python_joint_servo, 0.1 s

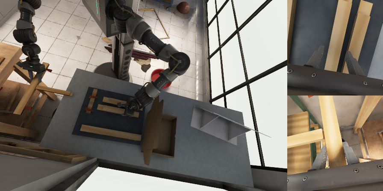R joints 72 -2 -106 60 -32 -16 -82, 641 100 868, 41 44 -80, 73 -68 0, 40. L joints 77 108 -109 107 -46 8 -136, 246 610 922, 23 -22 -95, -68 -73 0, 55. Torso joints 823. Base. Camera 441 793 1803, -39 -21 -90, -80 56 21
right.servo_j([1.262, -0.029, -1.842, 1.050, -0.553, -0.278, -1.438])
right.gripper.move(0.040)
left.servo_j([1.342, 1.878, -1.898, 1.865, -0.804, 0.146, -2.366])
left.gripper.move(0.055)
torso.move(0.823)
base.move(0.000, 0.000, 0.000)

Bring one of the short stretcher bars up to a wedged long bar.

right.servo_j([1.262, -0.027, -1.842, 1.053, -0.550, -0.280, -1.438])
right.gripper.move(0.000)
left.servo_j([1.342, 1.869, -1.915, 1.861, -0.787, 0.141, -2.363])
